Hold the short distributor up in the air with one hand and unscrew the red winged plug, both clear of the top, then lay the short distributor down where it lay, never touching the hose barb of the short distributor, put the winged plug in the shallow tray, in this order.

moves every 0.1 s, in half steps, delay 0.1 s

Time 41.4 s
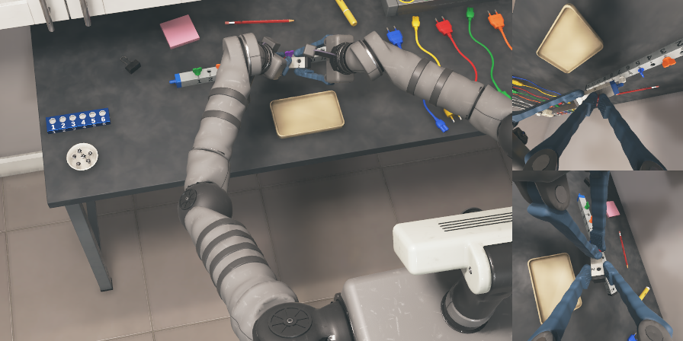C562 R531898532449574544496447585024e632841455 L522896532536579550417502556001e484848417

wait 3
L500498500502500499522
hold
hold
L499498498500500500500
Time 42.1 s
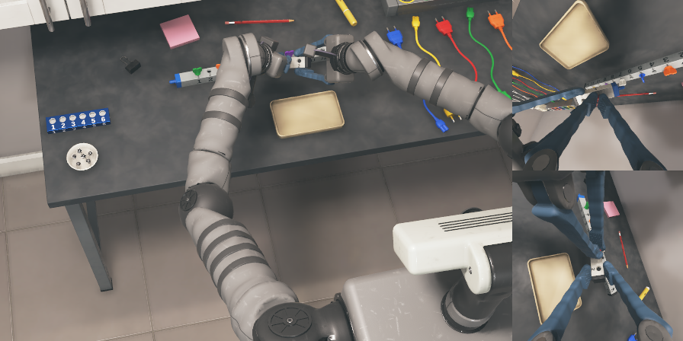C562 R531898532449574544497447585024e632841455 L522896532536579550414506551001e484848417

hold
hold
L500500500508518512500
L499498498524552532500
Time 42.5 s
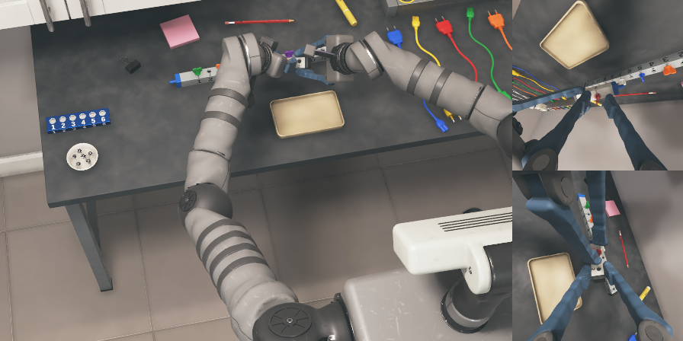C562 R531898532449574544497447585024e632841455 L522896532536579550414506551028e484848417

L498496499536580552500
L498496499544596562500
L500498500547602565500
L499500498547602567500
